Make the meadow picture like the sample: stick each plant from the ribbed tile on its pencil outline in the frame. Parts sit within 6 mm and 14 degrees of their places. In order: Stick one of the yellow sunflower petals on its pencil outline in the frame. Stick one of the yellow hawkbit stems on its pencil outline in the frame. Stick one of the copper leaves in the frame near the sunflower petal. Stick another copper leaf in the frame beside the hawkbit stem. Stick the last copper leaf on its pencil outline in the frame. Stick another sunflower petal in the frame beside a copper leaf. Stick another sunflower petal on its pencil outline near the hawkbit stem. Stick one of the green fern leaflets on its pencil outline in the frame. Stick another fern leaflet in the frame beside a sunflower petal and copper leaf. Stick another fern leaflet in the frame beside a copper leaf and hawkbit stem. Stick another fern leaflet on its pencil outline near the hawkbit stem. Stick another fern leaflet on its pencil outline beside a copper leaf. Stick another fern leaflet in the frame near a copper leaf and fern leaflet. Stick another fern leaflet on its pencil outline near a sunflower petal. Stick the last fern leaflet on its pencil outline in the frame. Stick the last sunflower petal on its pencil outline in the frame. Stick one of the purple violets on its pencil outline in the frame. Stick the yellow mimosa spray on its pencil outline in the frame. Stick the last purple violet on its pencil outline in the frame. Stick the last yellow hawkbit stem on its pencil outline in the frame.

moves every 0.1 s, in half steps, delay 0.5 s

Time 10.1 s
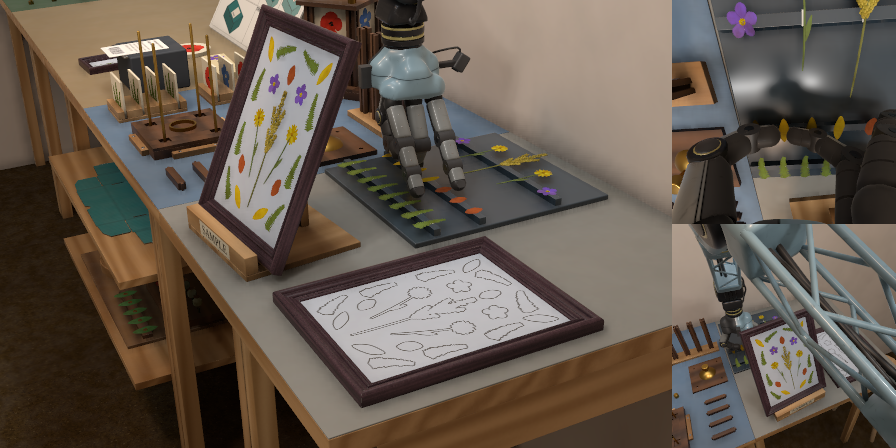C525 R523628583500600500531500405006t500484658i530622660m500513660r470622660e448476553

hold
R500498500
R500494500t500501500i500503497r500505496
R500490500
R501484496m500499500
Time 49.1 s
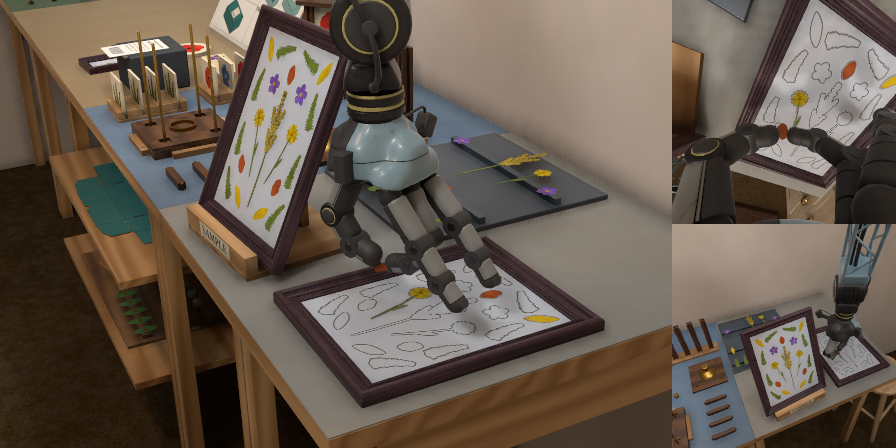C525 R509623489503600498575496434009t500482658i530617663m500514660r470616664e459448494

hold
hold
R502508500
R502518500
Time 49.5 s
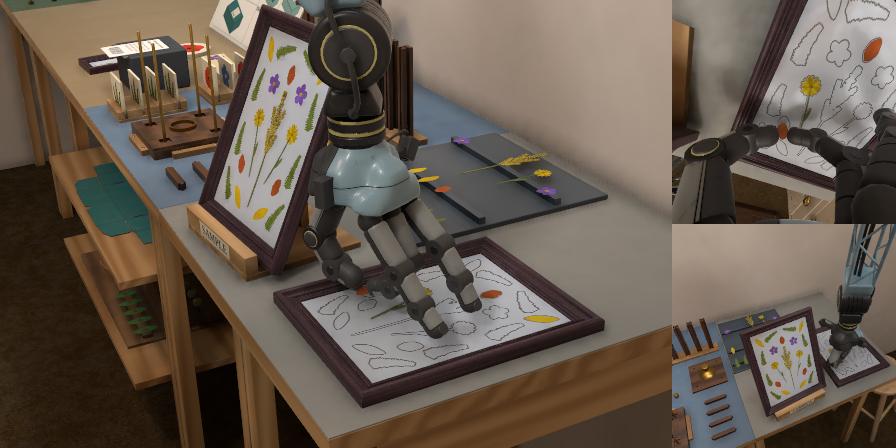C525 R506627487503600498575496434009t500482658i530617663m500514660r470616664e461451493

R502518500
R500512500
hold
hold
hold
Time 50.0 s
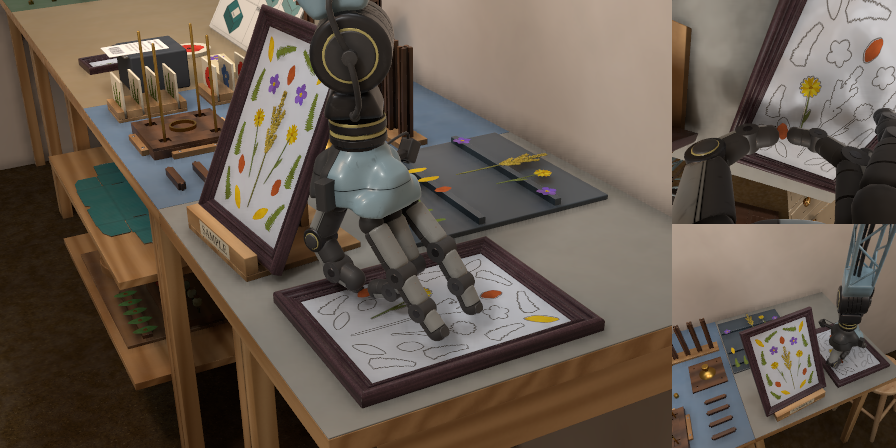C525 R507629487503600498575496434009t500482658i530617663m500514660r470616664e463452493

R500502498m500499500r500502498
Rt500501500m500499500r500501500
R500498500t500499500m500501500r500501499
R502494500
R507496493t500498500m500502500r500500501
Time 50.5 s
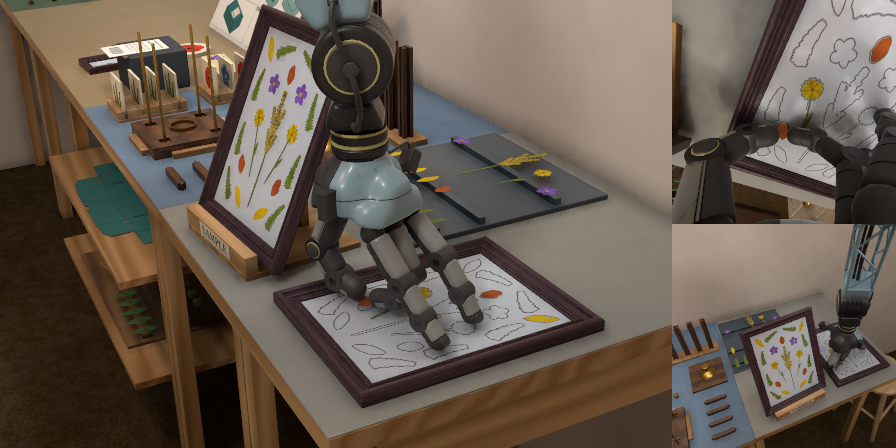C525 R507630487503600498575496434009t500482658i530617663m500514660r470616664e464453493

R512498486t500496500i500504497m500505500r500505497
R515500483498500498500t500497500i500505496r500506495
R516500485i500505497r500507494
R509506492i500504498
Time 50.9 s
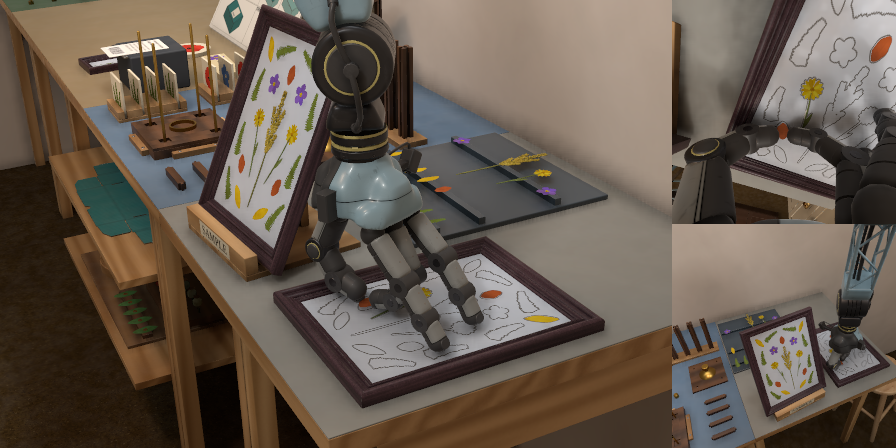C525 R507630487503600498575496434010t500481658i530617663m500514660r470616664e464453493

R503510495i500502498
Ri500501499r500501499
Ri500503497r500501499
hold
